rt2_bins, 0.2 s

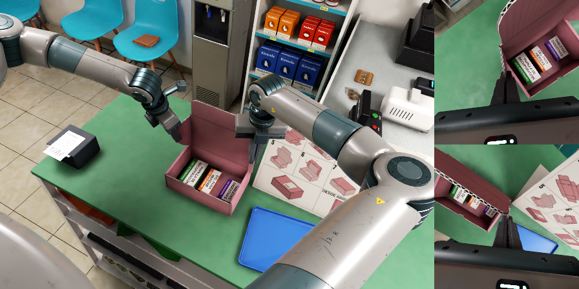R 657 -126 185, 5 0 -100, 47 -88 2, 2. L 642 133 149, 30 -12 -95, -42 -91 -2, 2. Base. Camera 83 -266 888, 60 27 -75, 47 -88 6

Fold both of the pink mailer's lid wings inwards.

0 122 133 126 132 118 92 255 123 120 125 125 119 164 255 128 128 128
